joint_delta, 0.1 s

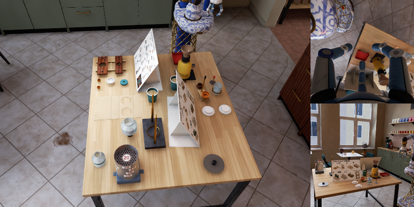R joints -54 -7 -40 109 -5 76 22, 387 63 1117, 1 0 -100, 99 -11 1, 56, tips 0 -36 147, 31 18 146, -31 18 146. Torso joints 510. Base. Camera 2095 -591 2106, -64 9 -76, 10 99 2

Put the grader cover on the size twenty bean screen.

R500501499499501500498501t500500500i500500500m500500500 B501530499
